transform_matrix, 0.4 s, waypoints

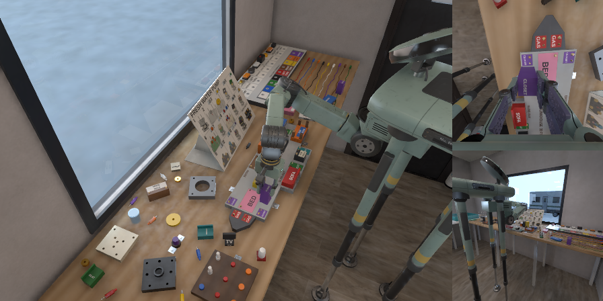R 362 428 934, 0 -1 -100, 96 27 0, 31. Base. Camera -72 1039 1814, 53 -50 -69, -69 -72 0
matrix: -0.271 0.963 0.002 0.362 0.963 0.271 -0.009 0.428 -0.009 0.000 -1.000 0.934; gripper: 0.031
base: 0.000 0.000 0.000

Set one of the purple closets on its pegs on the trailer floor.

matrix: -0.333 0.943 -0.003 0.353 0.943 0.333 0.002 0.451 0.003 -0.002 -1.000 0.897; gripper: 0.021
